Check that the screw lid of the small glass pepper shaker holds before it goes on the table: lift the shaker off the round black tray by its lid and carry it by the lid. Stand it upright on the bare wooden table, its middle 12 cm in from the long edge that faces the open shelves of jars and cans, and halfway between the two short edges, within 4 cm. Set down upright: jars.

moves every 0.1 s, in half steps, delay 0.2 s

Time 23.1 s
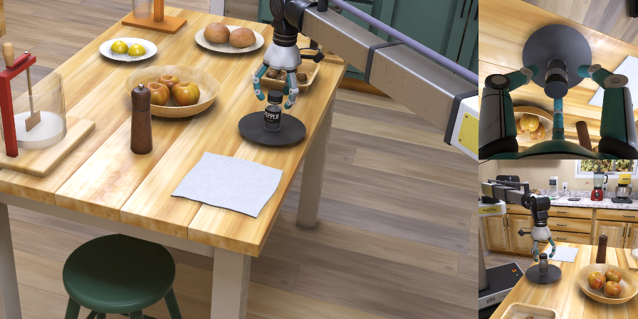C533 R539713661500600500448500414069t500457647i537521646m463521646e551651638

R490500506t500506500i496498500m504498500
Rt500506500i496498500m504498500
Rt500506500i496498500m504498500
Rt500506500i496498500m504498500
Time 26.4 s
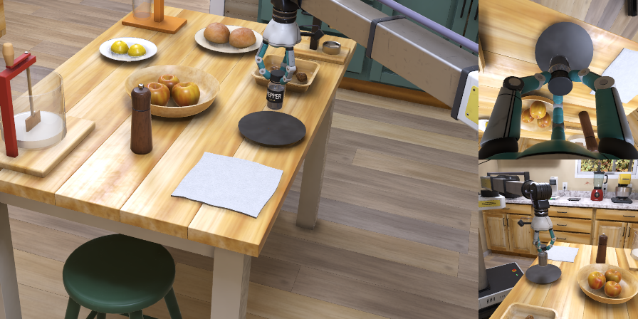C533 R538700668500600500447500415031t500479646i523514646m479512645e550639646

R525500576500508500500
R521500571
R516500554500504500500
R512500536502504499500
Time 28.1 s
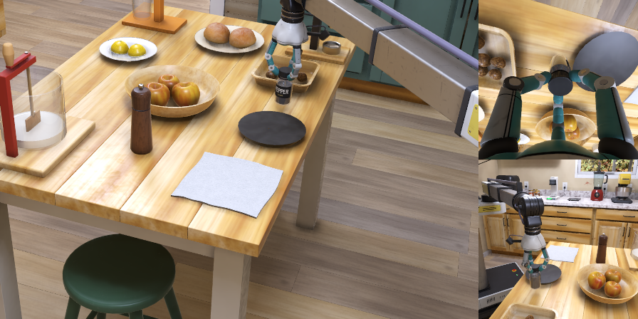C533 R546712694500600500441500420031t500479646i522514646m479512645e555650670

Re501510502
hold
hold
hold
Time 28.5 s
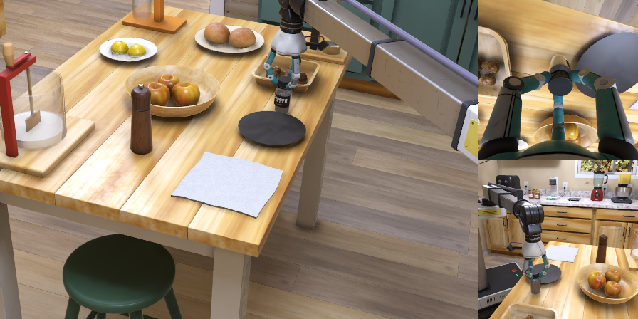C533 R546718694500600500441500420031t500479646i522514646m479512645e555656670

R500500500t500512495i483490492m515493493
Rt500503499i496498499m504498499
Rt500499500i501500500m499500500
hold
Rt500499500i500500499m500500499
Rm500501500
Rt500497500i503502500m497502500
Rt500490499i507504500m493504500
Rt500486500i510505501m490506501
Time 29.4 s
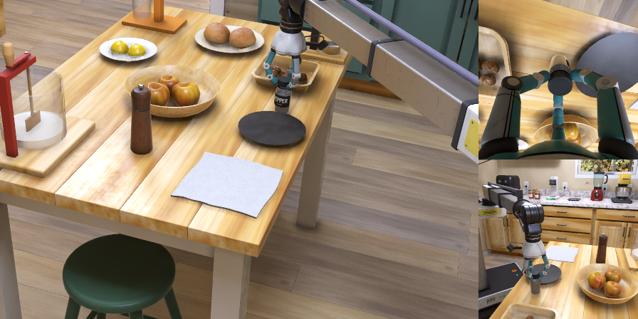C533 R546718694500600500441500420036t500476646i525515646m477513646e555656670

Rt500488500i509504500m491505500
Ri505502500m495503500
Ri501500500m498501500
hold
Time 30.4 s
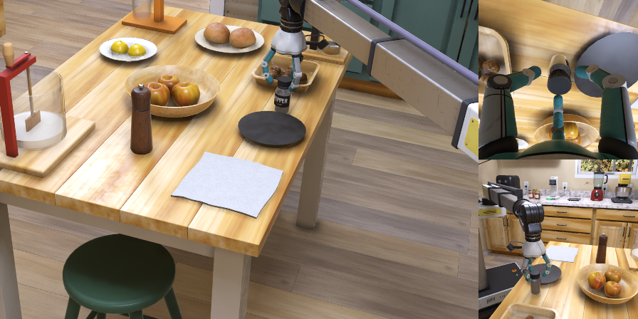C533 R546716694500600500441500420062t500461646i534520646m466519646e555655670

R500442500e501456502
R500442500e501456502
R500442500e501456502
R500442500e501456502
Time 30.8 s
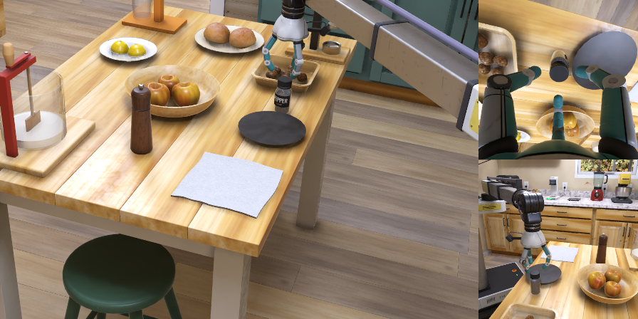C533 R546706694500600500441500420062t500461646i534520646m466519646e555646670

R500442500e501456502
R500448500e501456502
R500462500e501462502
hold
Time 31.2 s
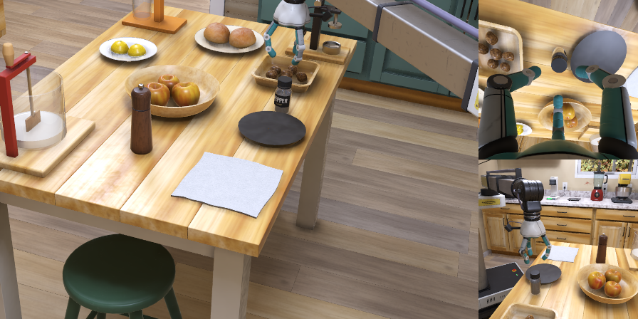C533 R546696694500600500441500420062t500461646i534520646m466519646e555636670

hold
hold
hold
hold
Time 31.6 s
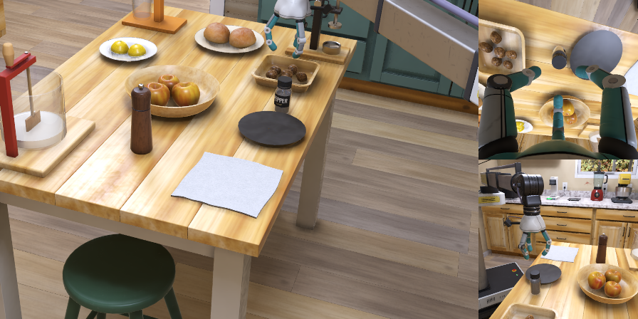C533 R546693694500600500441500420062t500461646i534520646m466519646e555631670

hold
hold
hold
hold
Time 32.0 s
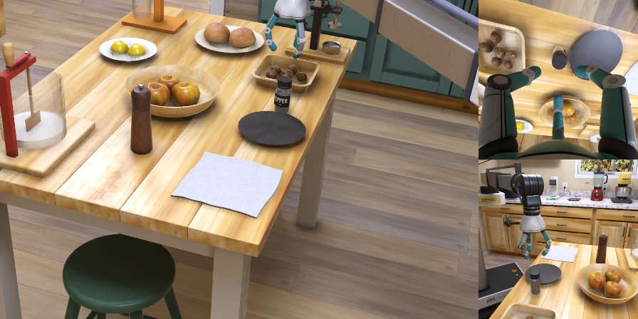C533 R546693694500600500441500420062t500461646i534520646m466519646e555631670

hold
hold
hold
hold
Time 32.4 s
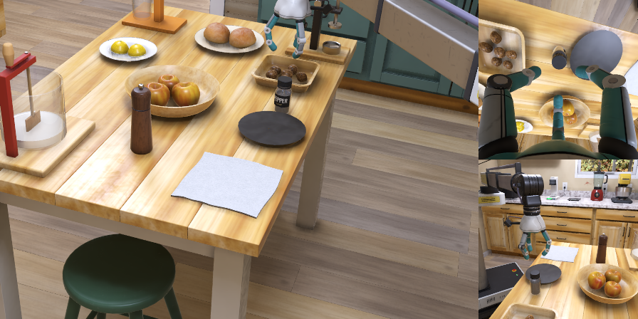C533 R546693694500600500441500420062t500461646i534520646m466519646e555631670

done
